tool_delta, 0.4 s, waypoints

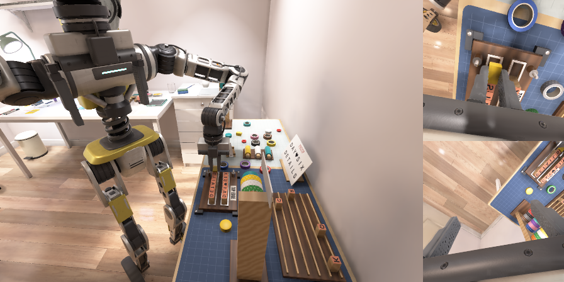R -185 116 336, 0 100 0, 70 0 71, 110. L -11 462 584, 0 100 0, 99 0 -11, 17. Base. Camera 526, -3 51 86, 100 5 0

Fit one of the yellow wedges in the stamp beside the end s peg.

R500500500 L500500520500500500483 B499500500
